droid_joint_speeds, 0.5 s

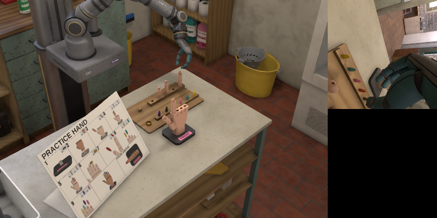R joints -48 43 5 84 -57 64 74, 454 289 168, 0 -50 -86, 100 0 0, 27, tips 13 19 104, 18 59 106, 3 59 106. Torso joints 592. Base. Camera 1618 -879 1251, -57 52 -63, 67 74 0

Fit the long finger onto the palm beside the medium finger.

[-0.07, 0.14, -0.01, -0.05, -0.02, -0.01, 0.12, 0.66, 0.000, 0.000, 0.000, 0.000, 0.000, 0.000, 0.000, 0.000, 0.000, 0.000, 0.000, 0.000, 0.000]
